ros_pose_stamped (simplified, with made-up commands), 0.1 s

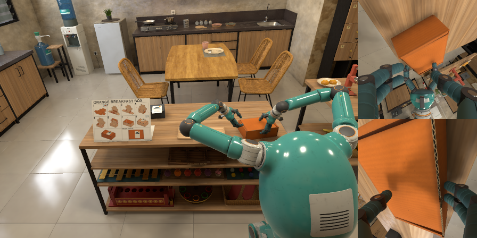R 545 -55 881, 45 23 -86, -89 15 -43, 88, tips 0 -52 146, 12 52 147, -12 53 147. L 533 106 954, 13 -73 -67, 85 -26 45, 45, tips 0 31 145, 12 -30 147, -12 -30 146. Base. Camera -696 617 1813, 84 -7 -54, -12 -99 -6
right_pose: {position: {x: 0.5446, y: -0.0549, z: 0.8815}, orientation: {x: -0.649, y: 0.715, z: -0.068, w: 0.253}}
right_gripper: {position: 0.0876}
right_thumb: {thumb_x: 0.0000, thumb_y: -0.0522, thumb_z: 0.1455}
right_index: {index_x: 0.0115, index_y: 0.0521, index_z: 0.1468}
right_middle: {middle_x: -0.0115, middle_y: 0.0528, middle_z: 0.1465}
left_pose: {position: {x: 0.5334, y: 0.1061, z: 0.9539}, orientation: {x: 0.780, y: 0.475, z: -0.146, w: 0.380}}
left_gripper: {position: 0.0446}
left_thumb: {thumb_x: 0.0000, thumb_y: 0.0313, thumb_z: 0.1451}
left_index: {index_x: 0.0115, index_y: -0.0303, index_z: 0.1467}
left_middle: {middle_x: -0.0115, middle_y: -0.0305, middle_z: 0.1463}
base: {forward: 0.0000, left: 0.0000, turn_left: 0.000}

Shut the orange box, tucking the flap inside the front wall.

right_pose: {position: {x: 0.5555, y: -0.0551, z: 0.8885}, orientation: {x: -0.648, y: 0.715, z: -0.070, w: 0.255}}
right_gripper: {position: 0.0853}
right_thumb: {thumb_x: 0.0000, thumb_y: -0.0528, thumb_z: 0.1455}
right_index: {index_x: 0.0115, index_y: 0.0502, index_z: 0.1468}
right_middle: {middle_x: -0.0115, middle_y: 0.0506, middle_z: 0.1466}
left_pose: {position: {x: 0.5333, y: 0.1057, z: 0.9550}, orientation: {x: 0.780, y: 0.475, z: -0.145, w: 0.381}}
left_gripper: {position: 0.0450}
left_thumb: {thumb_x: 0.0000, thumb_y: 0.0315, thumb_z: 0.1451}
left_index: {index_x: 0.0115, index_y: -0.0298, index_z: 0.1467}
left_middle: {middle_x: -0.0115, middle_y: -0.0308, middle_z: 0.1463}
base: {forward: -0.0001, left: 0.0000, turn_left: 0.000}
